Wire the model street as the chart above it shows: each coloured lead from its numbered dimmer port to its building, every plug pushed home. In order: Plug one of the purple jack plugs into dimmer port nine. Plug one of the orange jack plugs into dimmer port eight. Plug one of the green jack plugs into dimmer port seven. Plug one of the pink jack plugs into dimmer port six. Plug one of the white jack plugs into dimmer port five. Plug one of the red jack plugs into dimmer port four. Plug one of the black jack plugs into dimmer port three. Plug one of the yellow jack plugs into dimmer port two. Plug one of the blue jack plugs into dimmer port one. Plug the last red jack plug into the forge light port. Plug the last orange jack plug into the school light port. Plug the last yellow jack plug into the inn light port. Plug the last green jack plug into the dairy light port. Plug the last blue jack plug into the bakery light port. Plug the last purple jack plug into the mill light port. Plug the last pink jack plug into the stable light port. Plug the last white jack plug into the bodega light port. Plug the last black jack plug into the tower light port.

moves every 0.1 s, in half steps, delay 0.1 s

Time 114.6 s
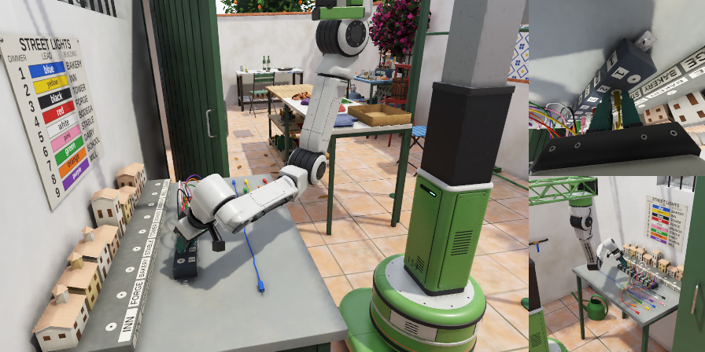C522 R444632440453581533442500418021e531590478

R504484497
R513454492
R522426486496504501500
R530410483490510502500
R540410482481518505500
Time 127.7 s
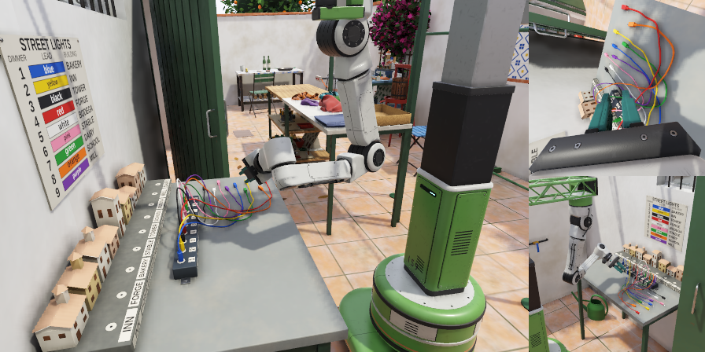C522 R484607503455556570559577476021e582591500

R526512577523482456500
R529514578521480454500
R530518584521480454500
R530522588519480454500
R531528594519482454500
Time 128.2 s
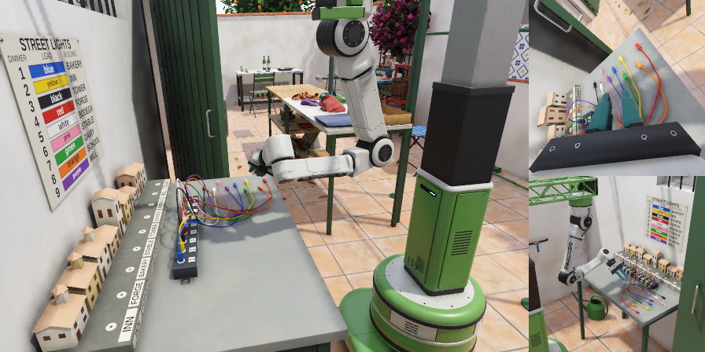C522 R492611524466557575588548503021e590588505

R532532596517482457500
R530540597514484461500
R527548595511486468500
R522552588506488475500
R516554572503492481500
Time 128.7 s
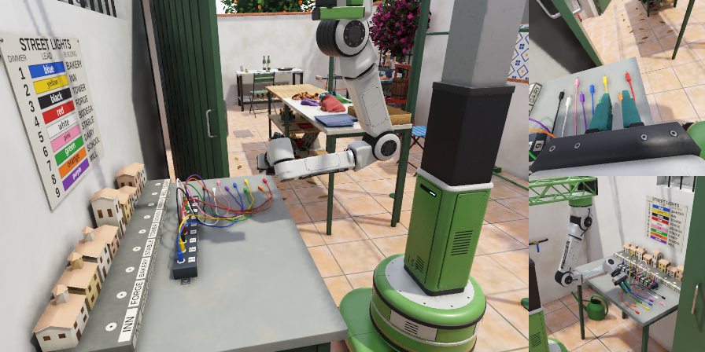C522 R500622552477557579597508523021e597584512

R509554555502496489500
R504550538503498495500
R502536524502498498500
R500516510
hold
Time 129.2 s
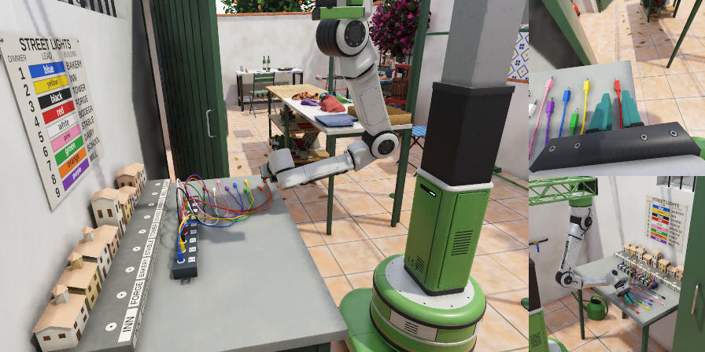C522 R502634563479557579597500526021e596584514

hold
R495504517
R491508534
R490514540
R492516536
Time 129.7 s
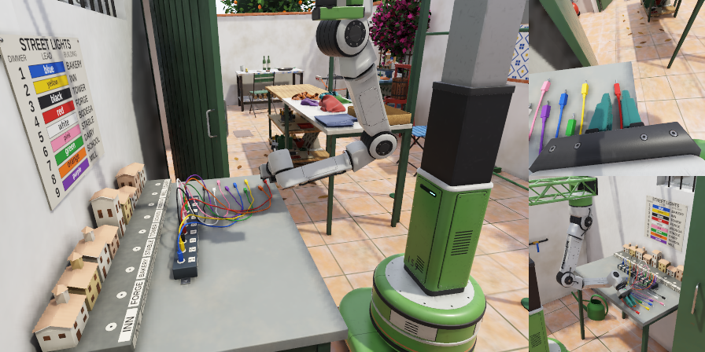C522 R501635567479557579596500526021e594584514

R493520530
R493520521e491502509
R496520515
R497518509500498500500
R499510504
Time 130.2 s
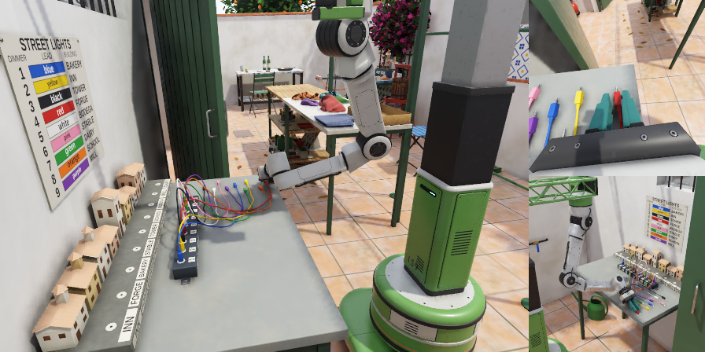C522 R499641575478557579596500527021e591586516

hold
hold
R500500500500500500479
hold
hold
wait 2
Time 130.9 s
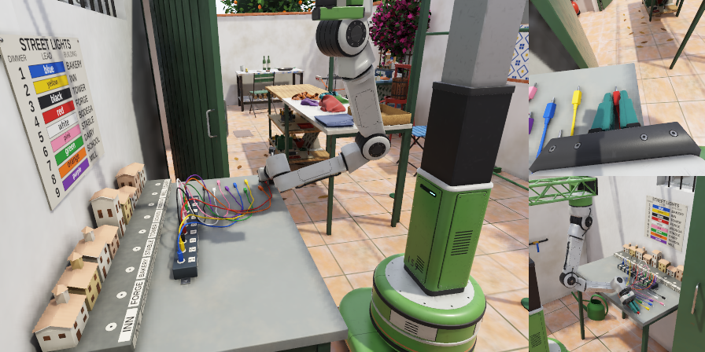C522 R499642575478557579596500527011e590586516

hold
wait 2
R502470486498500502500
R501438467495502507500
R497424446492502511500
R493424428488502516500
